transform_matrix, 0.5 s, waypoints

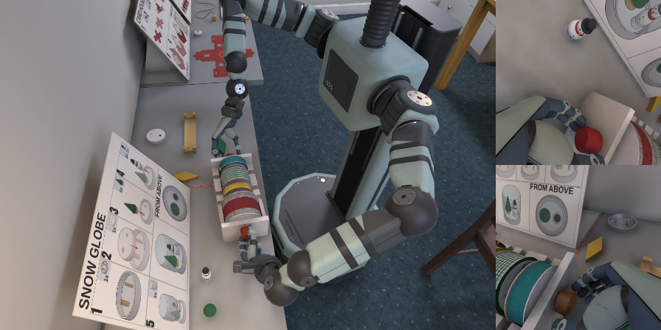R 464 -2 64, -13 74 -66, 93 -15 -34, 41, tips 13 13 104, 17 66 106, 3 66 105, -11 66 103. L 509 267 61, -17 -99 1, -25 5 97, 40, tips 12 -13 104, 20 -65 105, 6 -66 105, -8 -34 53. Base. Camera 653 647 839, -23 -59 -77, -93 36 0
right matrix: 0.355 0.926 -0.126 0.464 0.659 -0.152 0.736 -0.002 0.663 -0.344 -0.665 0.064; gripper: 0.041; thumb: 0.013 0.013 0.104; index: 0.017 0.066 0.106; middle: 0.003 0.066 0.105; ring: -0.011 0.066 0.103
left matrix: 0.954 -0.246 -0.172 0.509 -0.165 0.048 -0.985 0.267 0.251 0.968 0.005 0.061; gripper: 0.040; thumb: 0.012 -0.013 0.104; index: 0.020 -0.065 0.105; middle: 0.006 -0.066 0.105; ring: -0.008 -0.034 0.053
base: 0.000 0.000 0.000

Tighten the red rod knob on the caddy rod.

right matrix: -0.017 0.972 0.235 0.461 0.715 -0.153 0.682 0.001 0.698 0.180 -0.693 0.064; gripper: 0.040; middle: 0.003 0.065 0.105
left matrix: 0.926 0.336 -0.173 0.512 -0.165 -0.052 -0.985 0.266 -0.340 0.940 0.007 0.062; middle: 0.005 -0.066 0.105; ring: -0.008 -0.034 0.056
